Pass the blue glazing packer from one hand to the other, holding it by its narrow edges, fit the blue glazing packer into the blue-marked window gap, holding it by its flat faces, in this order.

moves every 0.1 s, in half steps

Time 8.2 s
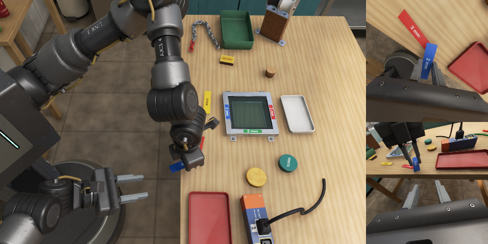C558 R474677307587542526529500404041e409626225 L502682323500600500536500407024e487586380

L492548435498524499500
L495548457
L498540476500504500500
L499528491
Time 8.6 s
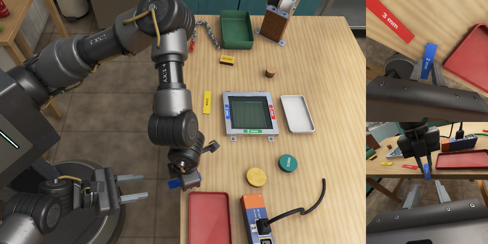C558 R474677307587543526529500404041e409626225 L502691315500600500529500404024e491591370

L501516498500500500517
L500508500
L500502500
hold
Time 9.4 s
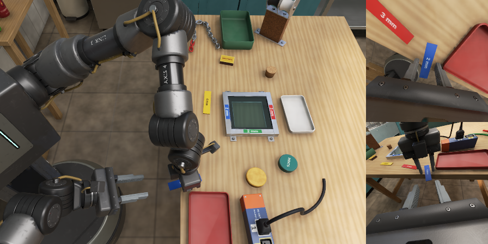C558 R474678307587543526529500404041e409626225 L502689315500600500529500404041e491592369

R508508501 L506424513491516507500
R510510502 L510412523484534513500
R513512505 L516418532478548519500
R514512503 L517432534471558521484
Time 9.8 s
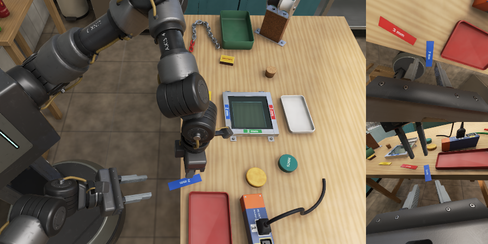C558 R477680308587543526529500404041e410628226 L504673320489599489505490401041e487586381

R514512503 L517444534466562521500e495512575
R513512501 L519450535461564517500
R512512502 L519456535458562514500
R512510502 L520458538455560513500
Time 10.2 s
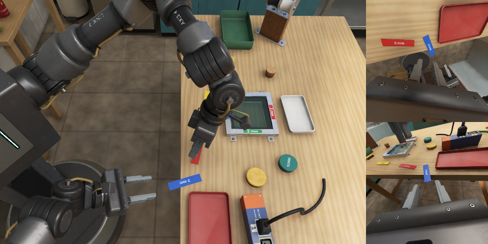C558 R479682308587543526529500404041e410631226 L508663327469591472466462414025e485588395

R512510502 L520460538452558509500
R514510503 L521460540448556506500
R514512503 L523460541445554503500
R514510503 L522458543444550502500
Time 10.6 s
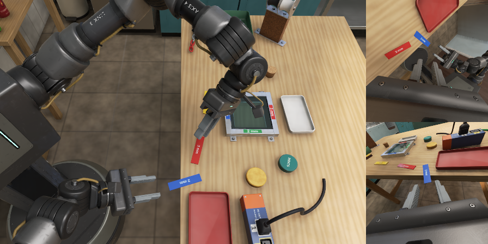C558 R482684309587543526529500404041e411633227 L512655335452576456441435452025e485589401

R514510503 L523456545440548501500
R514510503 L525454546441544499500
R511510504 L526454544446536497500
R509506504 L521456540455528496500
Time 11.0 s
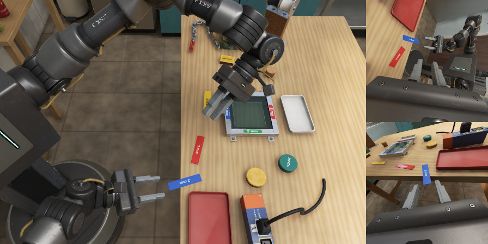C558 R485686310587543526529500404041e412635228 L517646344439557445432426498025e485591403

R506504502 L516464532465518497500
R504504501 L512470524475512499500
L508484512487506499500
L503494503
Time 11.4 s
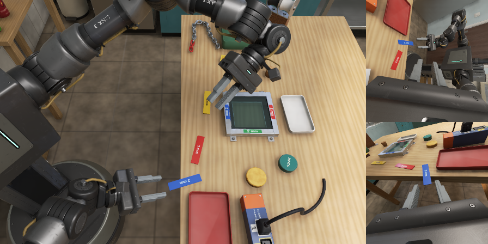C558 R486687310587543526529500404041e412635229 L520641349436550442432428514025e486594405

hold
hold
hold
hold
R510508502
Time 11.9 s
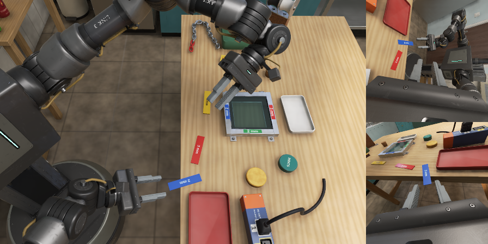C558 R486687310587542526529500404041e412635229 L520641349436550442432428514025e486594405

R521516506
R528524511
R532524512503500499500
R529522509
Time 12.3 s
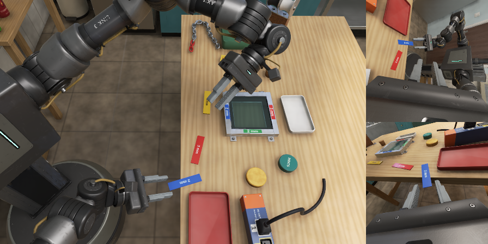C558 R491691312587542527529500404041e414639232 L520641349436550442432428514025e486594405

R522514504
R514508503
R507504505
hold
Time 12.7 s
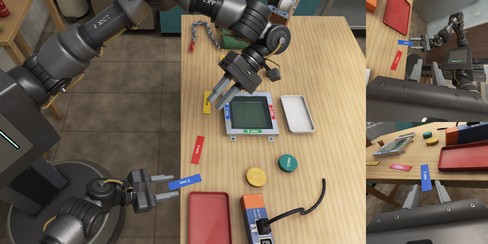C558 R494693313587542527529501404041e414641234 L520641349436550442432428514025e486594405

R500500500
R501498498500500500481
hold
hold
hold
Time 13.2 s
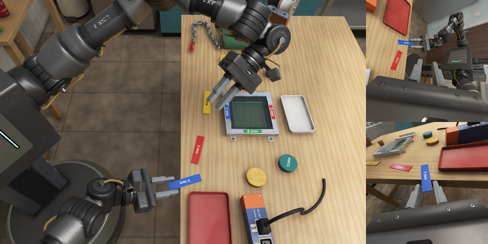C558 R495693313587542527529501404024e414641235 L520641349436550442432428514025e486594405

hold
R498500499500500500497
hold
R500500500
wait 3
R496490499
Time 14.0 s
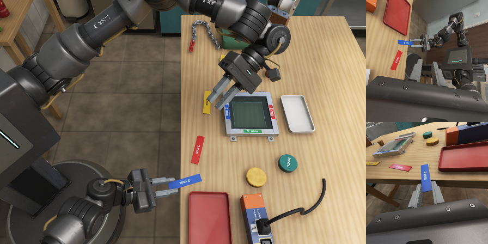C558 R495693313587542527529501404023e414641235 L520641349436550442432428514025e486594405

R492476499498500499500 L499500497
R492458499494494498500 L497500497
R491446501491484496500 L493502495
R495438507482466491500 L490506492
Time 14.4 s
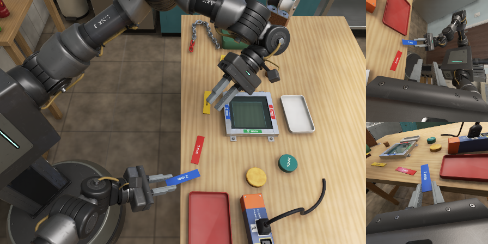C558 R493685313585542531536495407023e414635232 L519641348436550442432428514025e486594405

R500438511471452485500 L487508489
R508442514467444479500 L482512485
R510448514468440477500 L477516481
R510454514471442474500e490464492 L475518480
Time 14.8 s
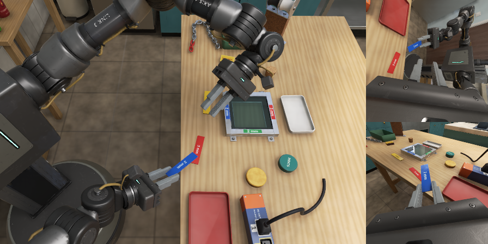C558 R494674316575539554566470431023e411624229 L515644345436550442432428514025e485595407

R511456515473442469500e496472500 L476518478
R513456518477442466500 L474518477
R513454518479446464500 L474520477
R511456515483452466500 L477518481
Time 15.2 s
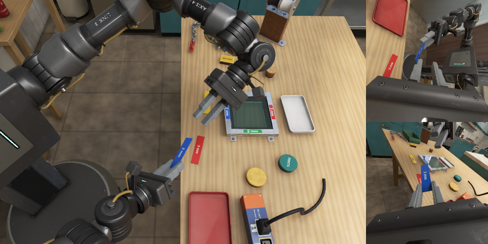C558 R497665319559534574575444466023e410619229 L510648340436550442432428514025e485598411

R508458512486460469500 L479516481
R508462507490470475500 L484512485
R504468506494480483500 L487508489
R503480503499488491500
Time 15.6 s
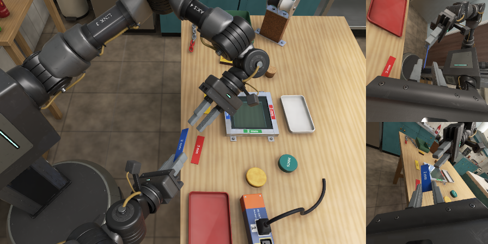C558 R498658321548530582570431484023e411618232 L507650337436550442432428514025e485601413

L496500499
hold
R498500499500502500500
hold
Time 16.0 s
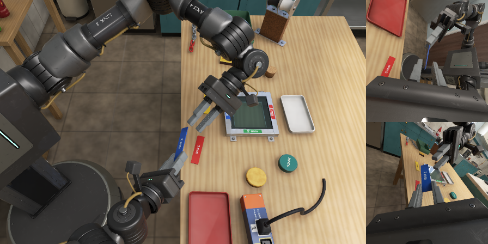C558 R498657321548529583570431484023e411618232 L507650337436550442432428514025e485601413

hold
L500500500
L497502497
R500500500 L488506493500502500500
L481512488
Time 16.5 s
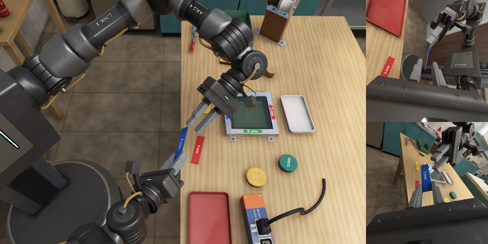C558 R498657321548530582570431484023e411618232 L506651336435550442432428515025e485601413

L476514484503502499500
L479514483
L482510487
L488508491
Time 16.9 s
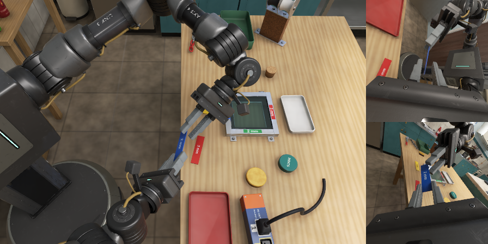C558 R498657321548530582570431484023e411618232 L502654333435551443432428514025e486603414

L493504495
L497502497
hold
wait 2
L500500500498500499476
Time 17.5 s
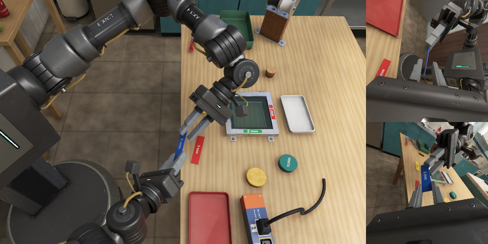C558 R498657321548530582570431484023e411618232 L501654333435551443432428514025e486604415

hold
L500500500500500500500
hold
hold
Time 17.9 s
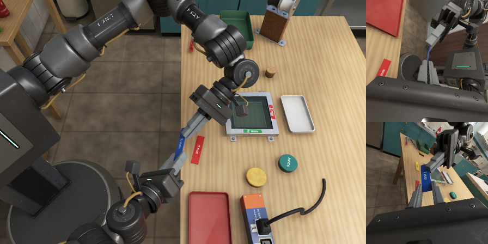C558 R498657321548530582570431484024e411618232 L501654333435551443432428514001e486604415

hold
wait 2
R500500500500500500517
hold
hold
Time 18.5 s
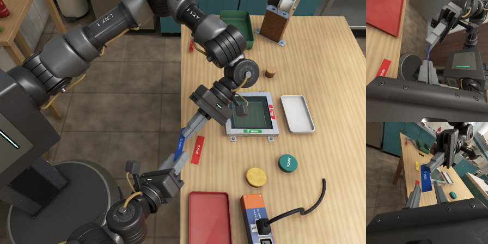C558 R498657321548530582570431484040e411618232 L501654333435551443432428514001e486604415

hold
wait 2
R496496494
R489492483
R479488466 L504496506
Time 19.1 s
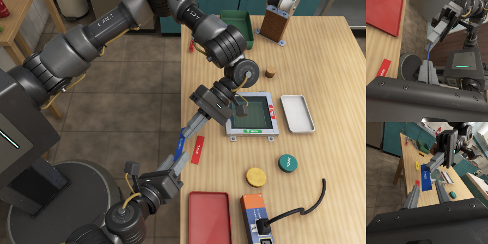C558 R497657320548530582570431484040e411617231 L501654333435550443432428514001e486604415

R469486452 L513490516
R463484441 L529490530498498495500
R461484440 L543494544497496486500
R463484445 L556502560494492476500
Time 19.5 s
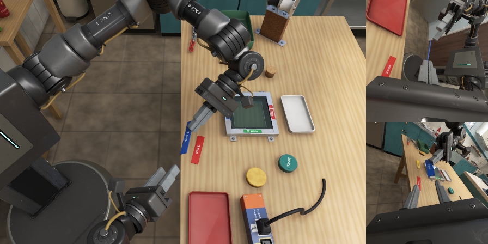C558 R491654309549529582570431483040e404614221 L507653338438552441429431514001e484601415

R466486453 L566510574491488467500
R474490462 L570520580491488462500e476494536
R481492471 L571526583492488459500e478502536
R490496481 L570534580493488457500
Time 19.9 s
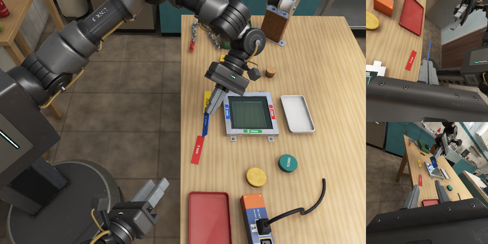C558 R485652301548530582570431484040e398611214 L520656354457561434413452511001e479599421

R495498492 L568538579494488455500
L565546578496490454500
L563552575500490455500
L556558566500490460500
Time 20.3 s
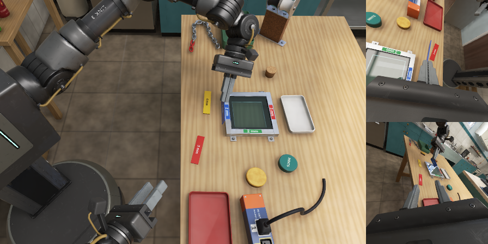C558 R485651300548530582570431484040e397611213 L533665370483569429402482505001e475603430

L546558554500492466500
L533556538501494475500
L519548522
L509536510502498494500
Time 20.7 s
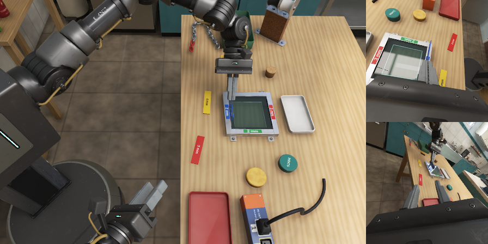C558 R485651300548530582570431484040e397611213 L540676379498570429400499501001e473610435

L503522503
L499510502
hold
hold
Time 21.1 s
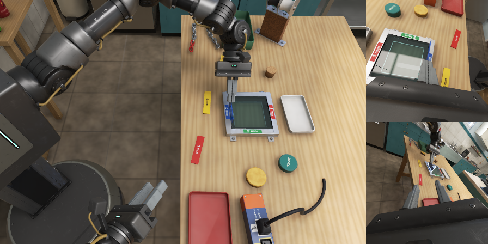C558 R485651300548530582570431484040e397611213 L541679379499571429400500501001e473611436

hold
L500502500
L500504504
L500508506
L499508508
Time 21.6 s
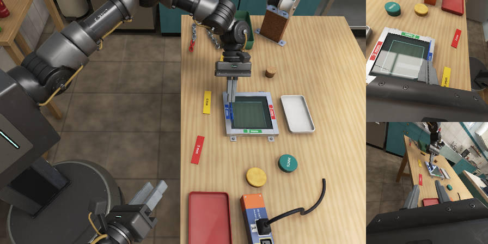C558 R485651300548530582570431484040e397611213 L541680380499571430400500501001e473612436

L500508506
L499506504498498499500
L500508500
L500508500500500500500
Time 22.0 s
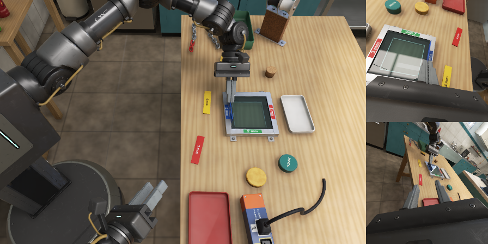C558 R485651300548530582570431484040e397611213 L541681381500570429400500500001e473613437

L500510500
L498510499
L498512499
L498512499
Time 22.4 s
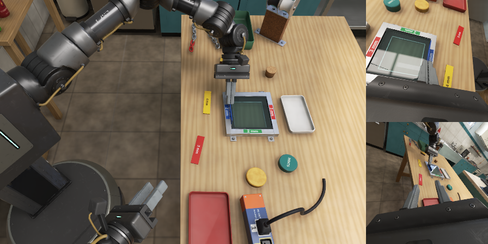C558 R485651300548530582570431484040e397611213 L541683381500571429400500501001e474614437

L498510499
L498508499
L500506500
L500506500
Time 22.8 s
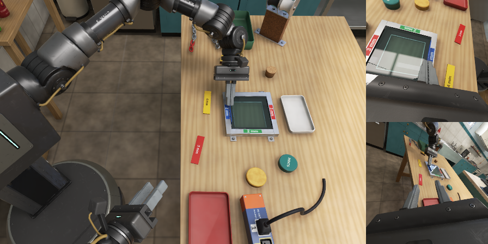C558 R485651300548530582570431484040e397611213 L541685381500571429400500501001e474615437

hold
hold
L500500500
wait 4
L500500500500500500523
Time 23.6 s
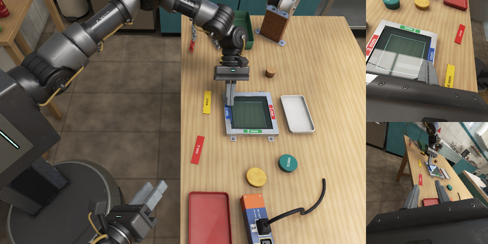C558 R485651300548530582570431484040e397611213 L541685381500571429400500501001e474615436

hold
hold
hold
hold
hold
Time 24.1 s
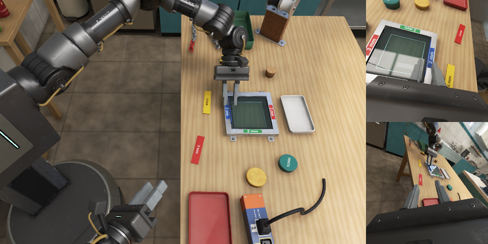C558 R485651300548530582570431484040e397611213 L541685381500571429400500501024e474615436

L500492500
L499478502
L498454510
L499428525
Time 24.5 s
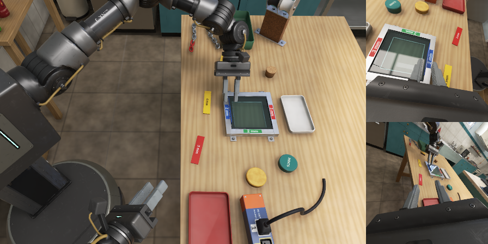C558 R485651300548530582570431484040e397611213 L541679382500571429400500500024e473612437

L498418538
L499426542
L499442536
L501456526
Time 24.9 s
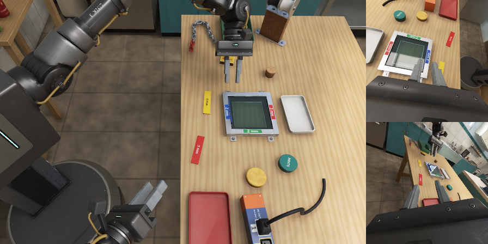C558 R485651300548530582570431484040e397611213 L541665390500571429400500500024e470604436

L501472515
L500486506
hold
hold
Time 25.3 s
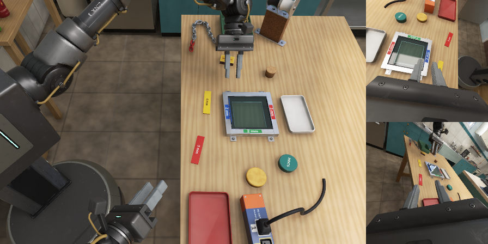C558 R485651300548530582570431484040e397611213 L541663391500571429400500500024e469602436

hold
hold
hold
L500500500
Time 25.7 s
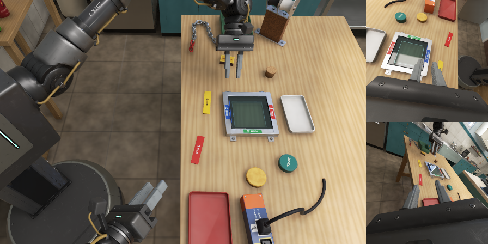C558 R485651300548530582570431484040e397611213 L541663391500571429400500501024e469602436

hold
hold
hold
hold
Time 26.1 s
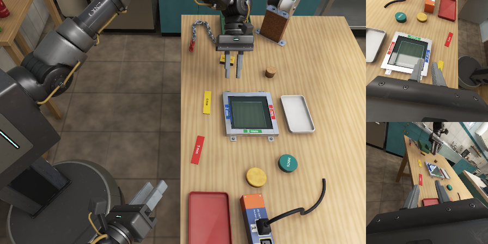C558 R485651300548530582570431484040e397611213 L541663391500571429400500501024e469602436

done
